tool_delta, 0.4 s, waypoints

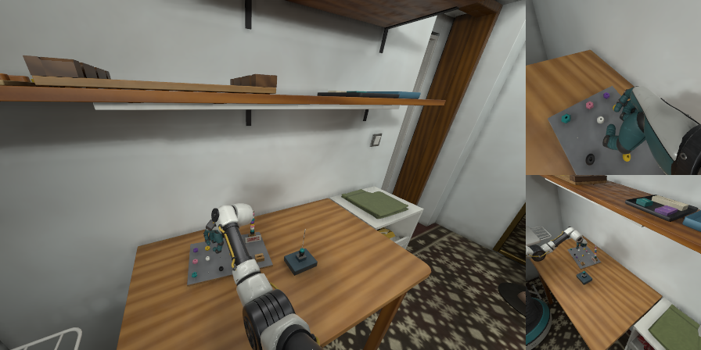R -187 565 550, -18 96 -19, -72 0 70, 15, tips 17 26 106, 17 68 108, 7 44 74, -10 40 66, -22 39 60. Base. Camera 628, 1 40 92, 100 -3 0

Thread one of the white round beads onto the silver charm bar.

R503507561499500500501t500500500i500500500m500500500r500500500l500500500 B500500500
